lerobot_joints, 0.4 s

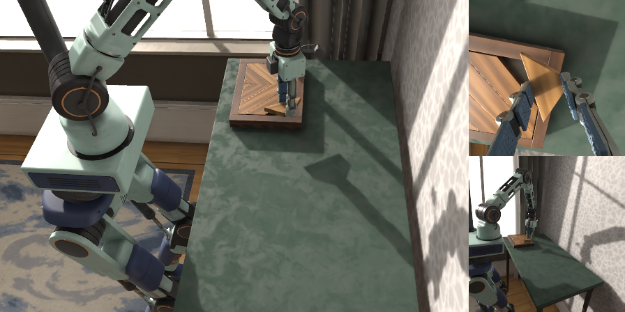R joints -26 44 13 103 -15 35 22, 427 291 89, -1 0 -100, 43 -90 0, 42. Torso joints 388. Base. Camera 476 -649 1000, -14 62 -77, 99 12 -8
{"j1.pos": -26.0, "j2.pos": 44.1, "j3.pos": 13.1, "j4.pos": 103.0, "j5.pos": -15.4, "j6.pos": 35.1, "j7.pos": 22.4, "grip.pos": 30, "t1.pos": 388.4, "forward.pos": 0.0, "left.pos": 0.0, "turn_left.pos": 0.0}

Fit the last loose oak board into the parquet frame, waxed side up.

{"j1.pos": -26.3, "j2.pos": 47.9, "j3.pos": 16.8, "j4.pos": 99.7, "j5.pos": -20.7, "j6.pos": 35.8, "j7.pos": 10.5, "grip.pos": 23, "t1.pos": 388.4, "forward.pos": 0.0, "left.pos": 0.0, "turn_left.pos": 0.0}
